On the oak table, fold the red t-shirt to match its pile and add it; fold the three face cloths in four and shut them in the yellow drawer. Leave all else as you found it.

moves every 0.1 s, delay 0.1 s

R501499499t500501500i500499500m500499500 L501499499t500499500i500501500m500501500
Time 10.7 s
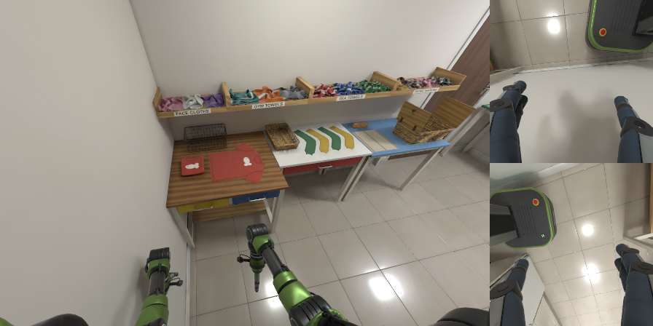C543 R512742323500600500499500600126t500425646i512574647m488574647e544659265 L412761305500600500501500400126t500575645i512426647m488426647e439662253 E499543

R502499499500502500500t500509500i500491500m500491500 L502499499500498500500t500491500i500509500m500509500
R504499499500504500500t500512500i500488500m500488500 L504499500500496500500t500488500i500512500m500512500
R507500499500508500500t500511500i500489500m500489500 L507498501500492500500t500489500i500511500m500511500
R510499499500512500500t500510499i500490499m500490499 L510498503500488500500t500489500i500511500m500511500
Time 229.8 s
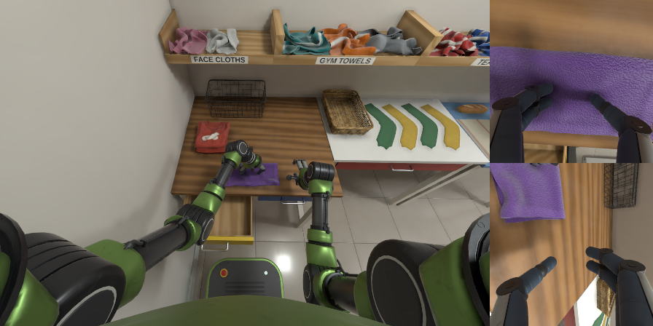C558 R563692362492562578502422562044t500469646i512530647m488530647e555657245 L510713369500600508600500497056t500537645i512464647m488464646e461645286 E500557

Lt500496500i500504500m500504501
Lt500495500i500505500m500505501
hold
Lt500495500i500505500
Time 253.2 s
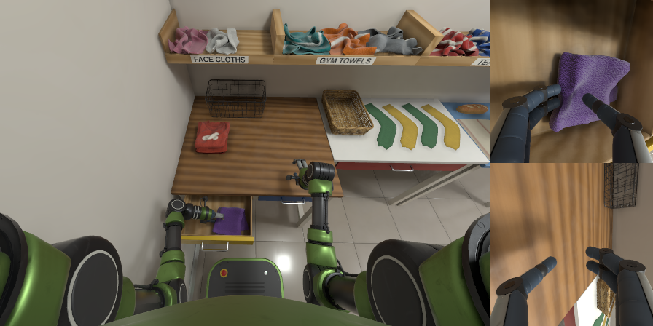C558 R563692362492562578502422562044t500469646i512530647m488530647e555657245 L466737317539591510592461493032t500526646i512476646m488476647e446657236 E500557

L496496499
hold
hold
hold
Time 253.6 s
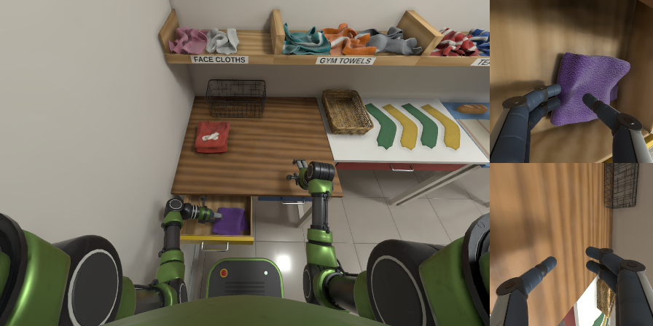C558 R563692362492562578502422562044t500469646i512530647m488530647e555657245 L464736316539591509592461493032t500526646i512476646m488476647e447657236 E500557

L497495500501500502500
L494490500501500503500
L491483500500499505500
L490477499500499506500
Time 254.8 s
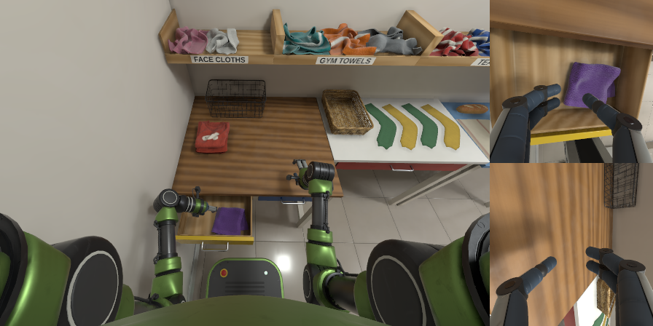C558 R563692362492562578502422562044t500469646i512530647m488530647e555657245 L457711319518597516598483494032t500526646i512476646m488476647e448656227 E500557

L499475505503499506500
L499481504502499504500
L500488502
hold
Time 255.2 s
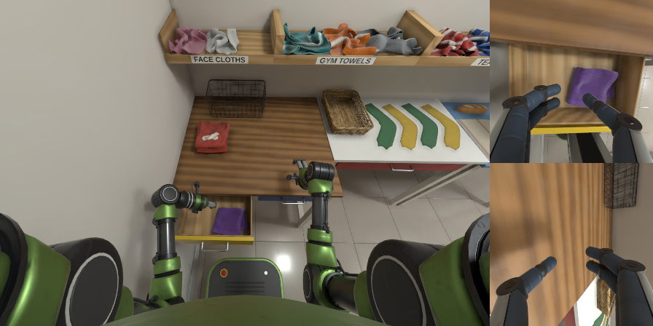C558 R563692362492562578502422562044t500469646i512530647m488530647e555657245 L456703320511598519599490495032t500526646i512476646m488476647e448656226 E500557

hold
hold
L504502498500500501500t500504500i500496500m500496500
L508505497t500512500i500487500m500487500
L514509495499500502500t500520500i500479500m500479500
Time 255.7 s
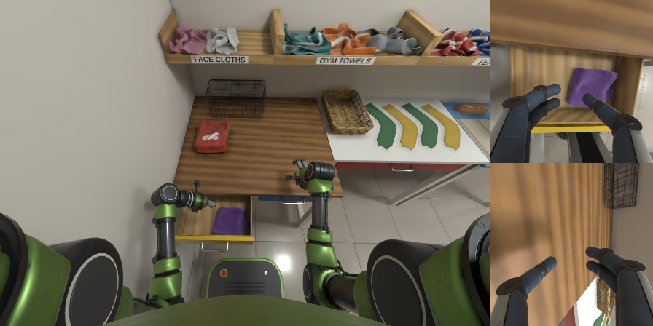C558 R563692362492562578502422562044t500469646i512530647m488530647e555657245 L456703321511598519599490495033t500526646i512476646m488475647e448656226 E500557

L517512494499500502500t500525500i500474500m500475500
L520515493498500502500
L522517493498500502500
L522519493498499502500
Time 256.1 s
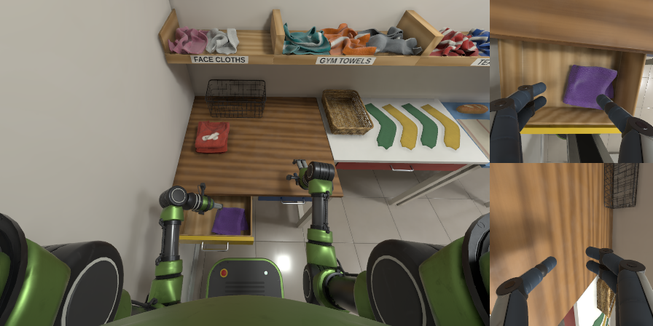C558 R563692362492562578502422562044t500469646i512530647m488530647e555657245 L462707319508598518600493496081t500550646i512451647m488452647e446655224 E500557

L520520494498499503500
L518521494498499503500m500499500
L517522495498500503500
L515522496498500502500
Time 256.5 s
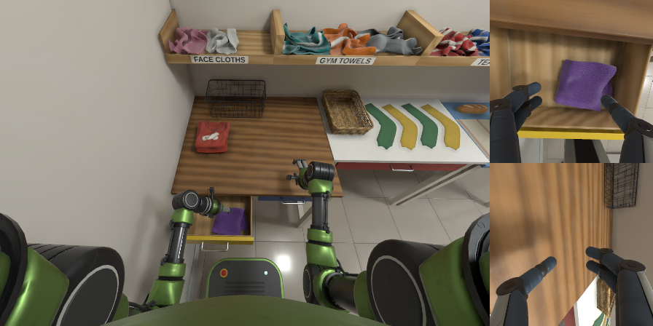C558 R563692362492562578502422562044t500469646i512530647m488530647e555657245 L469714317504599515600496497089t500554646i512447647m488448647e443655223 E500557

L514523497498500502500
L511524498498500502500
L510524499
L508525499499500501500
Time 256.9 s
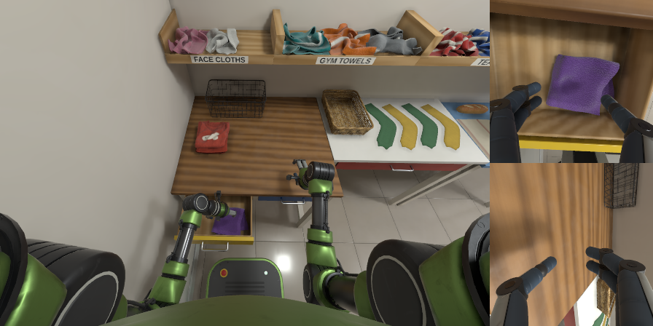C558 R563692362492562578502422562044t500469646i512530647m488530647e555657245 L474722316501599512600499497089t500554646i512447647m488448647e442656225 E500557

L507526499
L505528499499500500500
L503528499
L501526499499500500500
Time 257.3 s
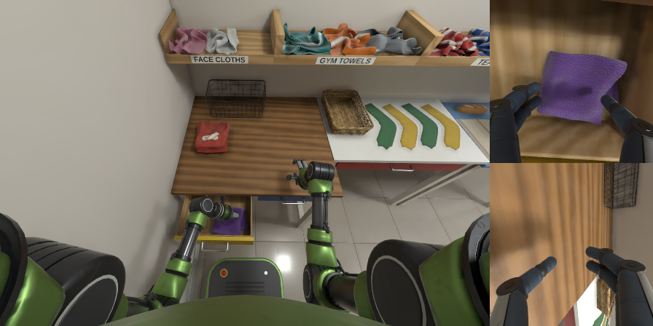C558 R563692362492562578502422562044t500469646i512530647m488530647e555657245 L477732316500599511600500497089t500554646i512447647m488448647e441656228 E500557

L500523499
L500518499
L500514500
L500508499
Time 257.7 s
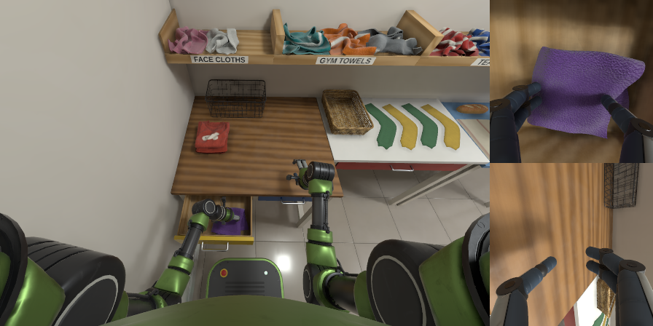C558 R563692362492562578502422562044t500469646i512530647m488530647e555657245 L477740315500600510600500497089t500554646i512447647m488448647e442657231 E500557

hold
L500501499
hold
Lm500499499
Lt500496500i500505500m500503500
Lm500504500
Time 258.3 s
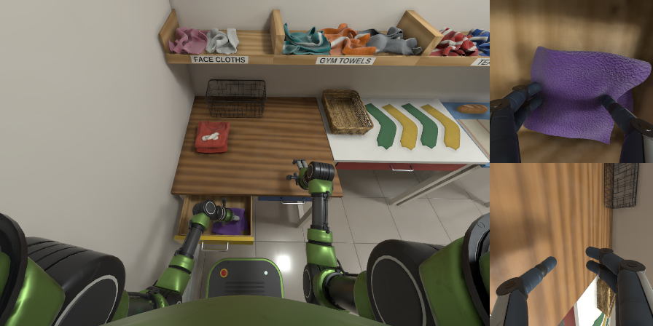C558 R563693362492562578502422562044t500469646i512530647m488530647e555657245 L477742316500600510600500497089t500553646i512447646m488447647e442657232 E500557

Lt500495500i500505500m500505500
Lt500495500i500505500m500505500
Lt500495500i500505500m500505500
Lt500495500i500505500m500505500
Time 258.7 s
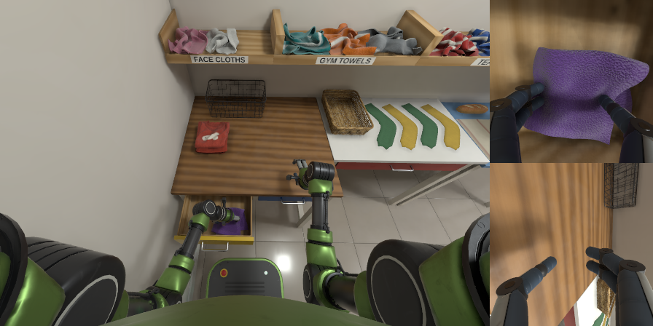C558 R563692362492562578502422562044t500469646i512530647m488530647e555657245 L477742316500600510600500497081t500550645i512452646m488452646e442657232 E500557

Lt500495500i500505500m500505500
Lt500495500i500505500m500505500
Lt500495500i500505500m500505500
Lt500495500i500505500m500505500
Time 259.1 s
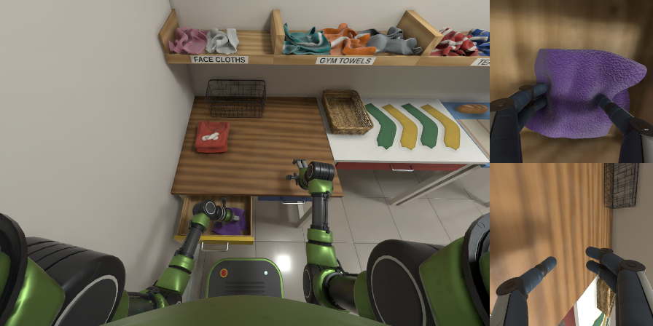C558 R563692362492562578502422562044t500469646i512530647m488530647e555657245 L477742316500600510600500497072t500546645i512457646m488456646e442657232 E500557

Lt500495500i500505500m500505500
Lt500495500i500505500m500505500
Lt500495500i500505500m500505500
Lt500495500i500505500m500505500
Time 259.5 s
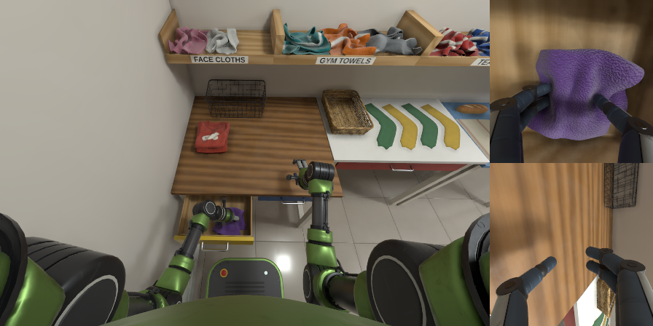C558 R563692362492562578502422562044t500469646i512530647m488530647e555657245 L477742316500600510600500497064t500542645i512462646m488461646e442657232 E500557

Lt500495500i500505500m500505500
Lt500495500i500505500m500505500
Lt500495500i500505500m500505500
Lt500495500i500505500m500505500
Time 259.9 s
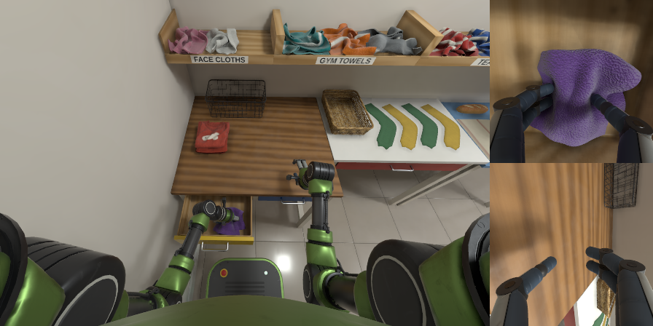C558 R563692362492562578502422562044t500469646i512530647m488530647e555657245 L477742316500600510600500497055t500538645i512466647m488465647e442657232 E500557

Lt500495500i500505500m500505500
Lt500495500i500505500m500505500
Lt500495500i500505500m500505500
Lt500495500i500505500m500505500
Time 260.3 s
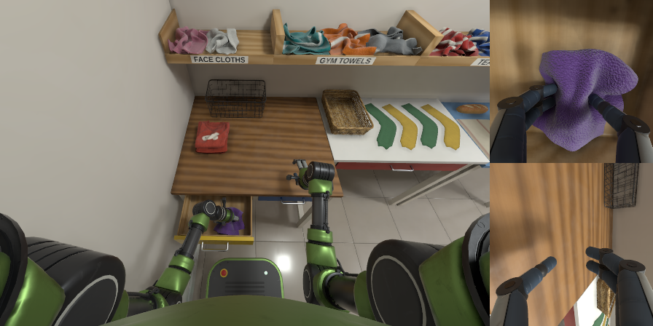C558 R563692362492562578502422562044t500469646i512530647m488530647e555657245 L477742316500600510600500497047t500534645i512471647m488469647e442657232 E500557

Lt500495500i500505500m500505500
Lt500495500i500505500m500506500
Lt500495500i500506500m500506500
Lt500495500i500506500m500506500
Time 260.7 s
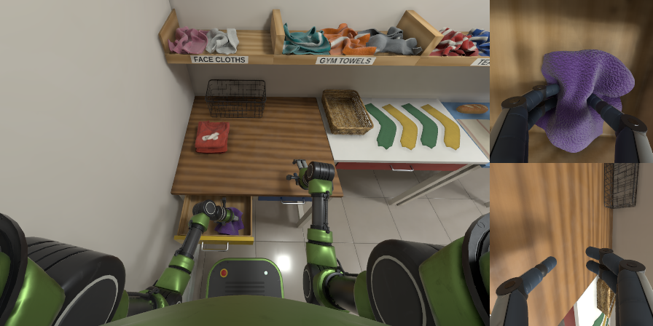C558 R563692362492562578502422562044t500469646i512530647m488530647e555657245 L477742316500600510600500497041t500531646i512474647m488473647e442657232 E500557

Lt500495500i500506500m500506500
Lt500500499i500507499m500507499
Li500507499m500507499
Li500508499m500507499
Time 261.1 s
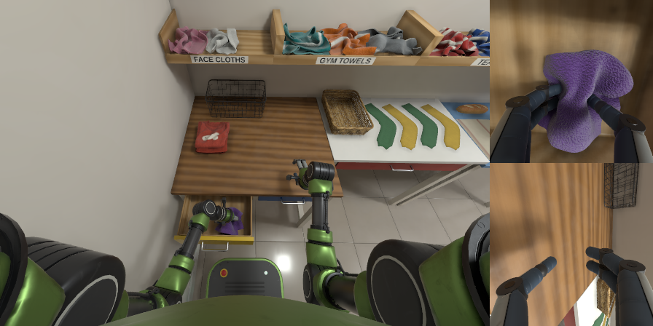C558 R563692362492562578502422562044t500469646i512530647m488530647e555657245 L477742316500600510600500497037t500531646i512478648m488476647e442657232 E500557

Lt500500501m500507499
Lt500501500i500507499m500507499
Li500507499
Lm500506500
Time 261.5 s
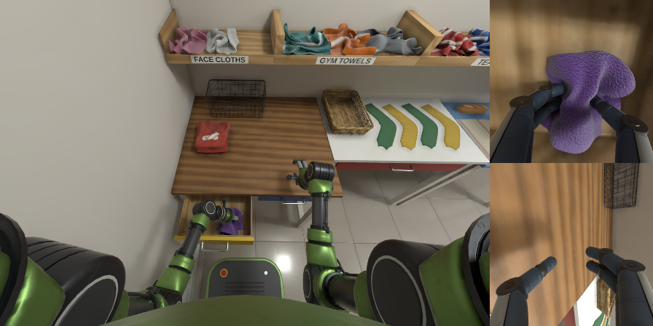C558 R563692362492562578502422562044t500469646i512530647m488530647e555657245 L477742316500600510600500497035t500534646i512482647m488481647e442657232 E500557

Li500507499m500506500
Lt500500501i500507499m500506499
Li500507499m500507499
Li500507499m500508499
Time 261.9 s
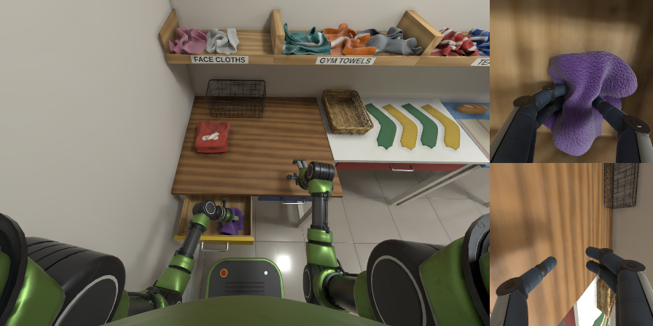C558 R563692362492562578502422562044t500469646i512530647m488530647e555657245 L477742316500600510600500497034t500536646i512486648m488484647e442657232 E500557

Lt500499499i500507499
Lt500499499i500508499m500507499
Li500508499m500508499
Lt500499500i500508499m500508499
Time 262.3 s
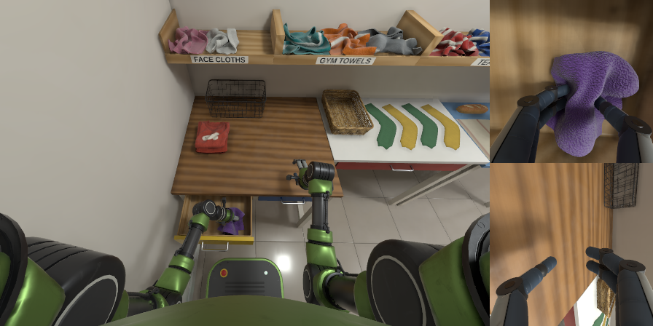C558 R563692362492562578502422562044t500469646i512530647m488530647e555657245 L477742316500600510600500497032t500538645i512490648m488489648e442657232 E500557

Lt500499500i500509499m500508499
Lt500499500i500509498m500508498
Lt500499500i500506498m500506498
Lt500486498i500512494m500512495
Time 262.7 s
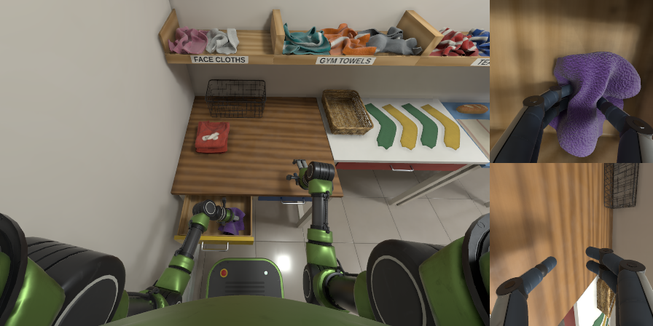C558 R563692362492562578502422562044t500469646i512530647m488530647e555657245 L477742316500600510600500497030t500540645i512494649m488493648e442657232 E500557

Lt500473494i500520489m500520490
Lt500464489i500526484m500525485
Lt500467489i500526485m500524486
Lm500524486
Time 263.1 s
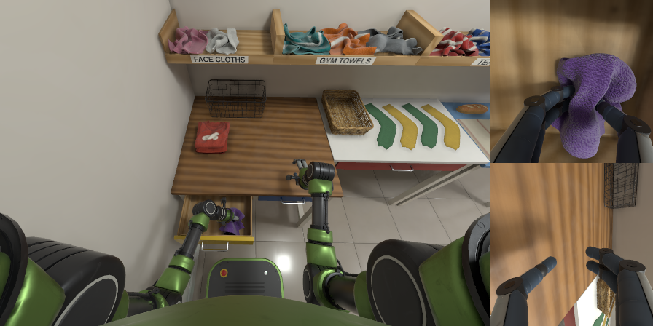C558 R563692362492562578502422562044t500469646i512530647m488530647e555657245 L477742316500600510600500497018t500532644i512497647m488498646e442657232 E500557

hold
Lt500470490
Li500525485
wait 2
L500494499
L500487499
L500478499501500500500
L500471500502500500500
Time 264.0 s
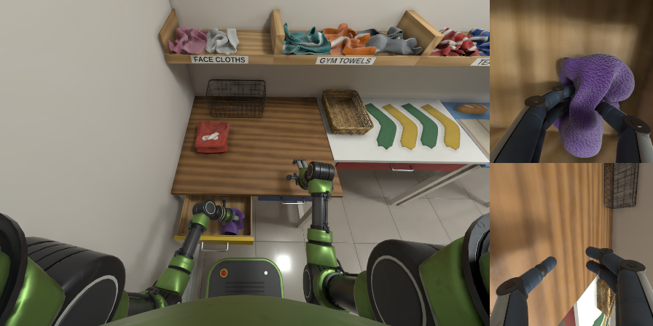C558 R563692362492562578502422562044t500469646i512530647m488530647e555657245 L477741315500600510600500497017t500533644i512498647m488499646e442657231 E500557

L500466499502500500500
L500462499502500500500
L500461499502500499500
L500461499502500499500
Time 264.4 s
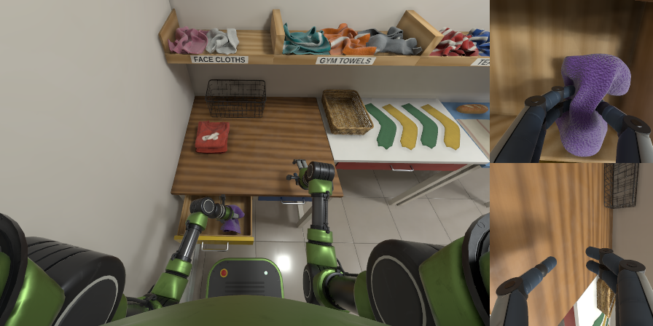C558 R563692362492562578502422562044t500469646i512530647m488530647e555657245 L477730316500599512600501497017t500533644i512498647m488499646e441656227 E500557

L500462499502500500500
L500462501
L503461503
L506460507
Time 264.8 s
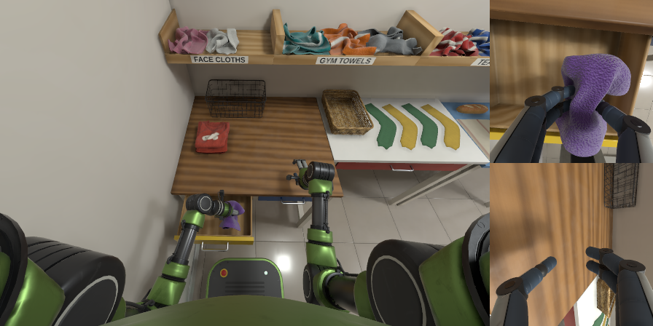C558 R563692362492562578502422562044t500469646i512530647m488530647e555657245 L477716316500599515600500497017t500533644i512498647m488499646e440655224 E500557

L511459513
L514460518
L516464521
L518471522
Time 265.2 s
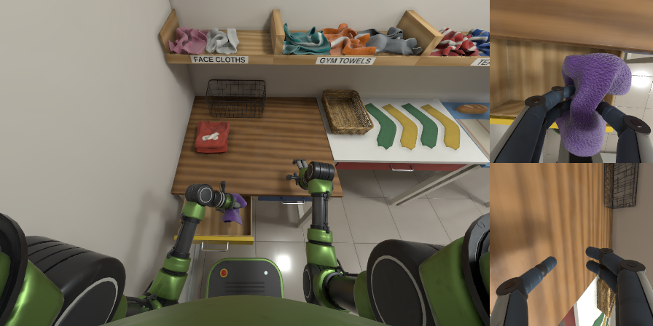C558 R563692362492562578502422562044t500469646i512530647m488530647e555657245 L480702320500599515600500497017t500533644i512498647m488499646e441656229 E500557

L518481523
L519489523
L520495525
L522498528500500499500
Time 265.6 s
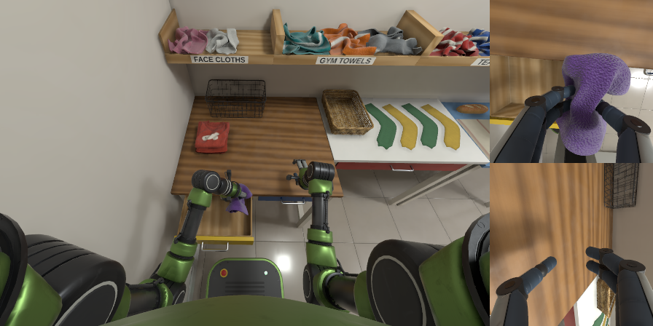C558 R563692362492562578502422562044t500469646i512530647m488530647e555657245 L487694328500599514600501497017t500533644i512498647m488499646e444657240 E500557

L524500530
L525500532499500499500
L527500533
L527500534
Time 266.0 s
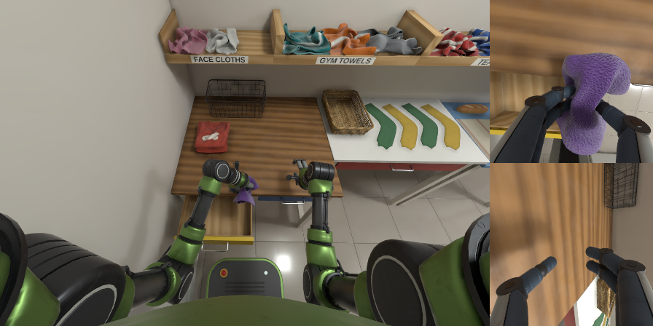C558 R563692362492562578502422562044t500469646i512530647m488530647e555657245 L495694338500599514600500497017t500533644i512498647m488499646e448657252 E500557

L527500534500500500500
L527500534
L525500532500500500500
L524501530
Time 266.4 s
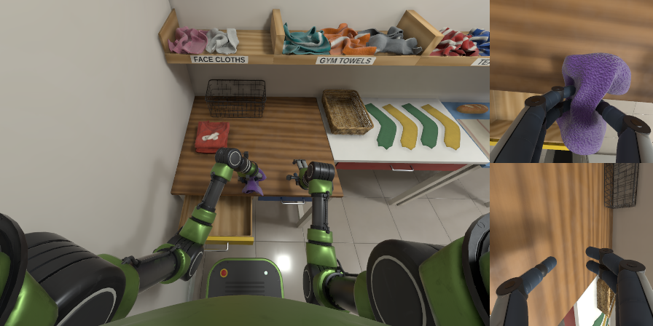C558 R563692362492562578502422562044t500469646i512530647m488530647e555657245 L505694350500599513600500497017t500533644i512498647m488499646e454654265 E500557

L522502527499500499500
L520505525
L517515522499500499500
L514526519499500500500
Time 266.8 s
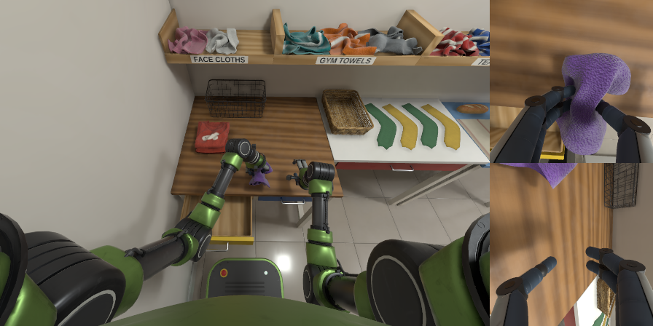C558 R563692362492562578502422562044t500469646i512530647m488530647e555657244 L513696361500599511600500497017t500533644i512498647m488499646e460650276 E500557

L509531512499500500500
L505530506
L501525501
L499519499
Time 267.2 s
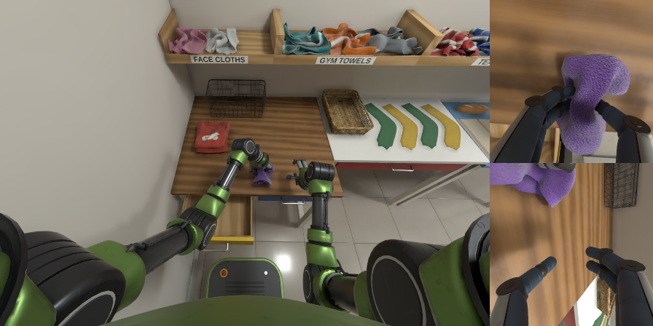C558 R563693362492562578502422562044t500469646i512530647m488530647e555657244 L517705366500600510600500497017t500533644i512498647m488499646e463646282 E500557

L499511499
hold
hold
hold
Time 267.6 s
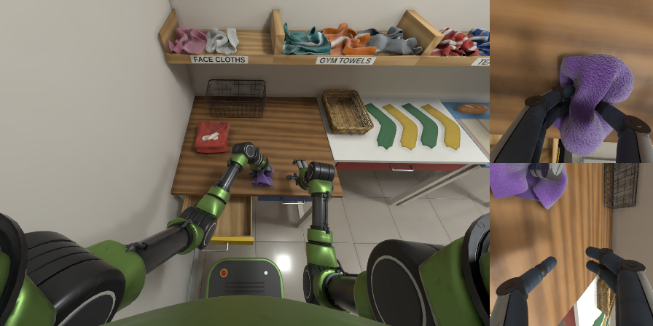C558 R563692362492562578502422562044t500469646i512530647m488530647e555657244 L517711366500599510600500497017t500532644i512498647m488499646e463646283 E500557

Li500524486m500522487
Lt500481496i500508495m500506496
Lt500504502i500474503m500473503
Lt500520501i500452500m500457502
Lt500524501i500454499m500451499
Lt500525499i500462495m500459495
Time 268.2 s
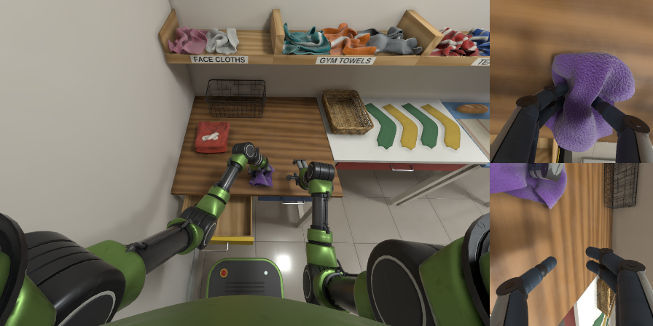C558 R563692362492562578502422562044t500469646i512530647m488530647e555657244 L517711366500599510600500497040t500537645i512479649m488479649e463646283 E500557

Lt500512499i500482497m500476496
Lt500502500i500494499
Lm500501500
Lm500504501
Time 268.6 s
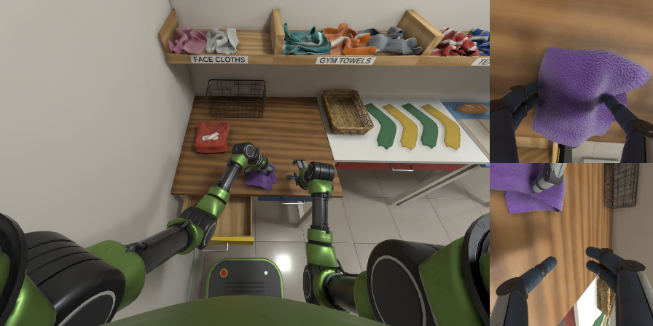C558 R563692362492562578502422562044t500469646i512530647m488530647e555657244 L517711366500599510600500497098t500558645i512444646m488441645e463646283 E500557

Lt500498500m500505501
Li500501500m500503501
hold
hold
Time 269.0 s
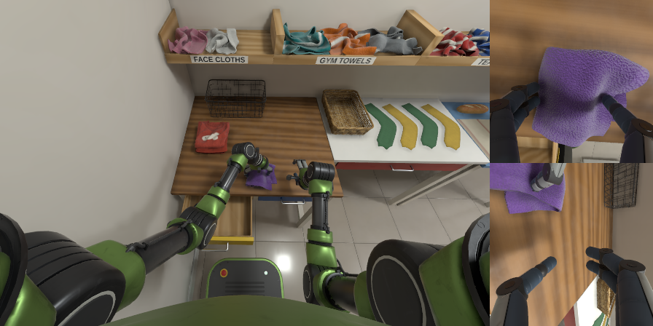C558 R563692362492562578502422562044t500469646i512530647m488530647e555657244 L517711366500599510600500497092t500555645i512446646m488446646e463646283 E500557

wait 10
L499494499
L499487498
L499479498501500500500
L498473498
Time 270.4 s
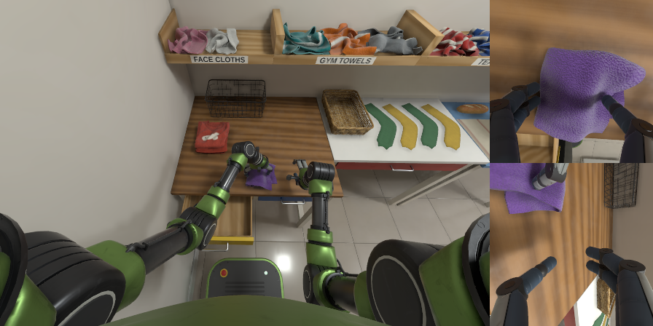C558 R563692362492562578502422562044t500469646i512530647m488530647e555657244 L517708366500599510600500497092t500555645i512446646m488446647e463646283 E500557

L497470497503500500500
L494469496504500500500
L489471493506500500500
L483472492507500500500
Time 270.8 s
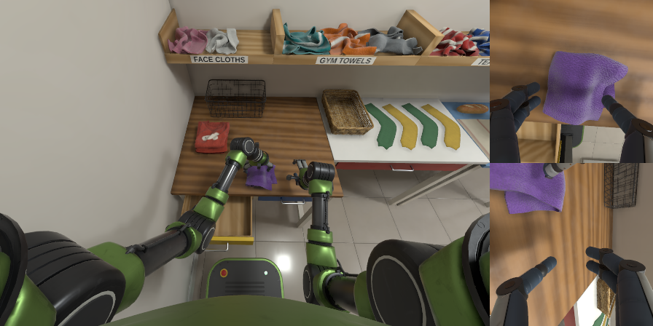C558 R563692362492562578502422562044t500469646i512530647m488530647e555657244 L516698365500599514600500497092t500555645i512446646m488446647e462648280 E500557

L476475490507500500500
L470476489507500500500
L467480488507500500500
L467484488507500500500
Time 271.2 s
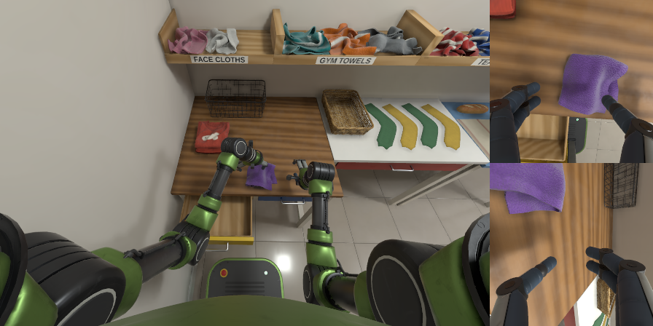C558 R563692362492562578502422562044t500469646i512530647m488530647e555657244 L507689362501597523600500497092t500555645i512446646m488446647e457651273 E500557

L471488489505500500500
L477492492504500500500
L486495495
hold
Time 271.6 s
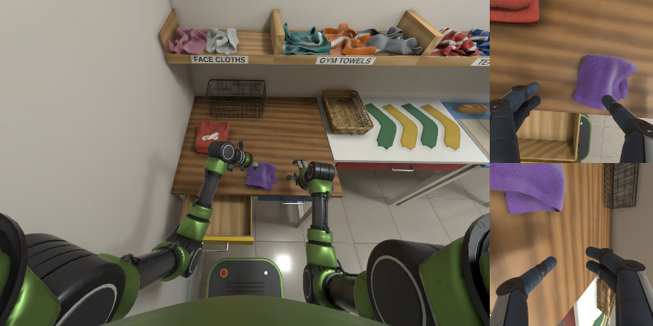C558 R563692362492562578502422562044t500469646i512530647m488530647e555657245 L498685360501596529600500497092t500555645i512446646m488446647e453654266 E500557

hold
hold
R497499498499502501500t500504500i500496500m500496500 L498499498501500500500t500495500i500505500m500504500
R495499498498505503500t500505500i500495500m500495500 L497499497502500500500t500488500i500513500m500512500
R492499497496508505500t500505500i500495500 L495498496503500500500t500488500m500512500
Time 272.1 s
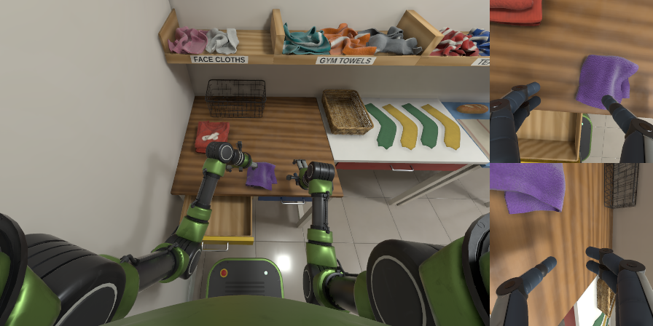C558 R562693362492562578502422563043t500469646i512529647m488529647e555657245 L497685359501596530600500497091t500554645i512446646m488446647e452655264 E500557

R490499497494510506500t500501500i500499500m500499500 L493498496504500500500t500488500i500512500m500512500
R488499496493513508500t500507498i500495499m500495499 L491497495505500500500t500495500i500504500m500503500
R486500496492515509500t500502500i500498500m500498500 L491496494506500500500t500485498i500512499m500511499
R485500496492516509500t500506498i500496499m500496499 L491495494506500500500t500497500i500503500m500503500
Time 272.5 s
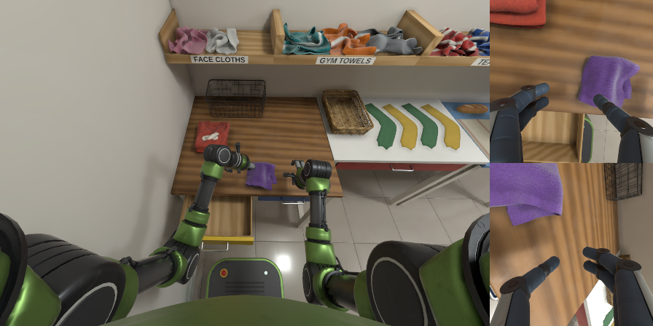C558 R559693361497567574515427566034t500474645i512525646m488525646e555657246 L495684358501594534600500497064t500541645i512460646m488459647e450655261 E500557

R486500496492515509500t500499501i500501501m500501501 L491496493506500500500t500487498i500511499m500511499
R486501496491515509500i500500501m500500501 L491495494506500500500t500505501i500497501m500498501
R486502496491515510500 L490496493506500500500
R486502496491516510500 L490495494506500500500
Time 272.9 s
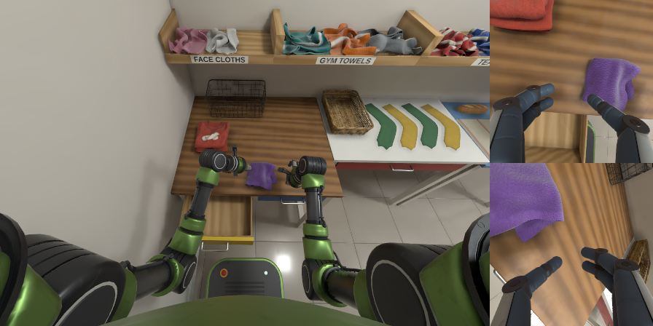C558 R555693360503574567536436568029t500477645i512523647m488523647e555657249 L492683356501591540600500497048t500532644i512467646m488466646e448656255 E500557

R487502496492516510500 L490495493506500500500m500498500
R487502496492516509500 L491494494506500500500
R487502496492516509500 L491494493506500500500
R487502496491515509500 L491494493506500500500
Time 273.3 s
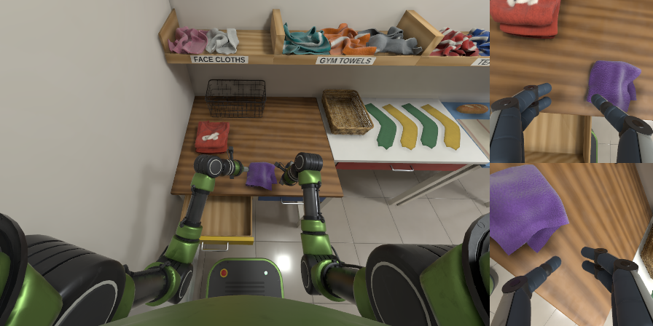C558 R550694358506581558556449565030t500476646i512523647m488523647e555657252 L488681355501588547600500497059t500539646i512462647m488462647e447657250 E500557

R488503496491515510500 L491494493506500500500
R488503496492515510500 L491494494506500500500
R488504495492516510500 L491494494506500500500
R488503496492516509500 L490494494506500500500
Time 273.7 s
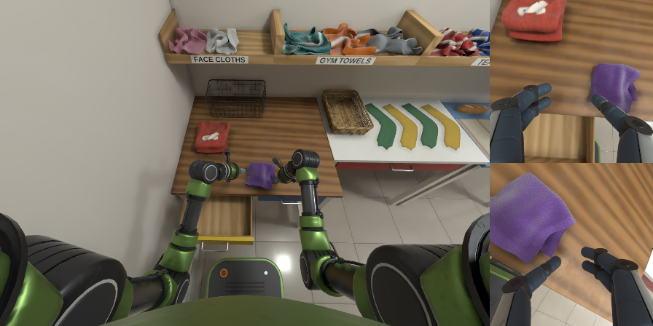C558 R546696357506587548573463557030t500476646i512523647m488523647e555656255 L485679353501585553600500497060t500539646i512462647m488462647e445657244 E500557

R489504496491516509500 L490493493507500500500
R489504496491516509500 L491493493506500500500
R489504495492516510500 L491493493506500500500
R489504495492516509500 L491494493507500500500
